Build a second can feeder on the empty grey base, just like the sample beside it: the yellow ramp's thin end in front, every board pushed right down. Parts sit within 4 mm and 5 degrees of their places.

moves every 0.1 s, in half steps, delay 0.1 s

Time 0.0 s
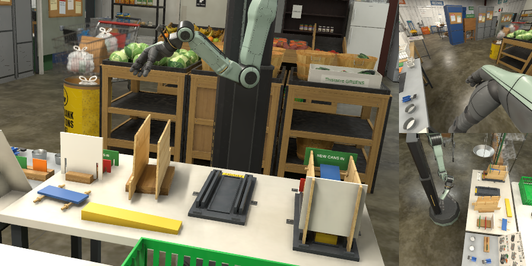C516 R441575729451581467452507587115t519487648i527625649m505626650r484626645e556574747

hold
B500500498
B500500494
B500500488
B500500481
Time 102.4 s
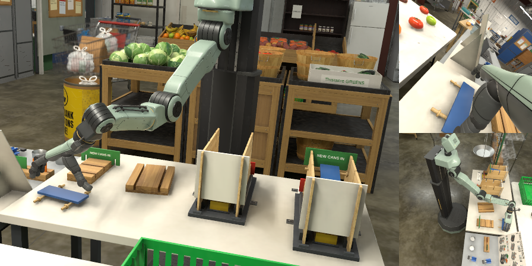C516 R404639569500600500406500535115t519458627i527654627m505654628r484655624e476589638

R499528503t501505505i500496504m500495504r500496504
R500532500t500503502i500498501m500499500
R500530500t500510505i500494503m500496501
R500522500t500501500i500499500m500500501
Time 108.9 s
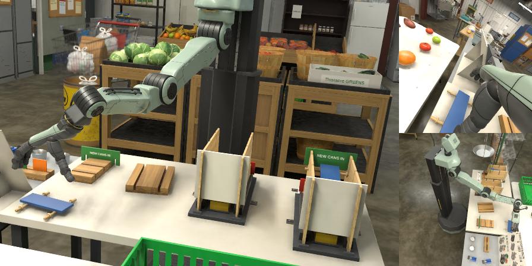C516 R396624553495599487407500536115t519463632i527648633m505649634r484650629e471571629

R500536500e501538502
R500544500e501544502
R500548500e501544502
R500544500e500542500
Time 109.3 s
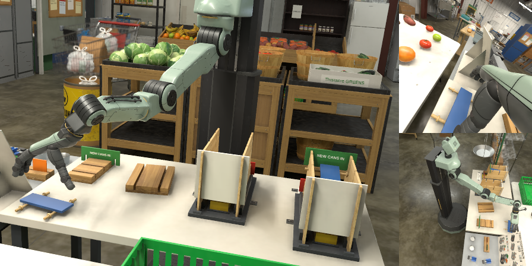C516 R396632553495599487407500536115t519463632i527648633m505649634r484650629e471578629

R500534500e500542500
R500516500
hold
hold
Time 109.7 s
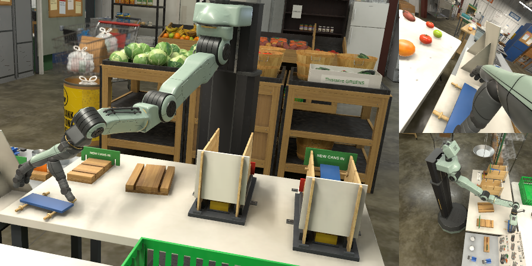C516 R396639553495599486407500536115t519463632i527648633m505649634r484650629e471587629

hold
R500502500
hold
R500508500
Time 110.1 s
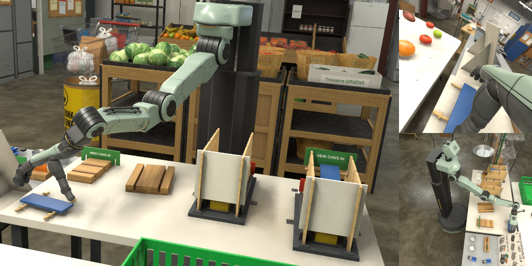C516 R396639553495599486407500536115t519463632i527648633m505649634r484650629e471586629

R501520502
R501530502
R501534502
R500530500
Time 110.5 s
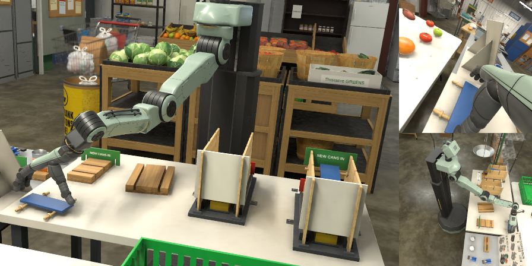C516 R396643553495599487407500536115t519463632i527648633m505649634r484650629e471587629

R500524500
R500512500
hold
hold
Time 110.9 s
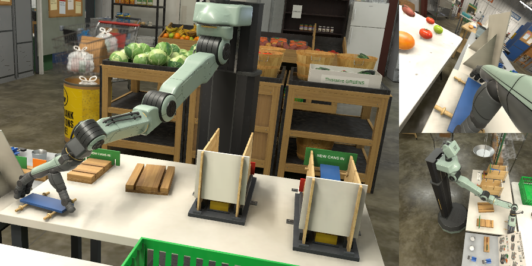C516 R396648553495599487407500536115t519463632i527648633m505649634r484650629e471586629

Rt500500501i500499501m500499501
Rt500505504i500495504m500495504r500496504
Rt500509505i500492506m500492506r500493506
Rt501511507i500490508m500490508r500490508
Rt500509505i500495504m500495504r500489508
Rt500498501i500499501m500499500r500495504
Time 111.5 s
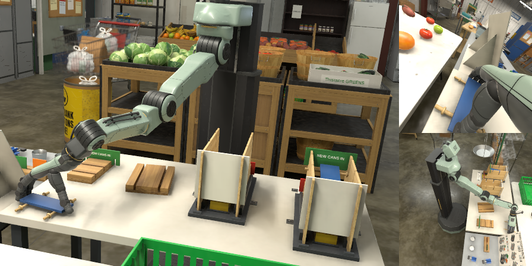C516 R396648553495599486407500536115t519470637i527642639m505642640r484643635e471586629

Rt500505502i500492502m500497499r500498501
Rt500518507i500486504m500493500r500496501
Rt501529510i500482505m500491502r500495502
Ri500484505r500496501
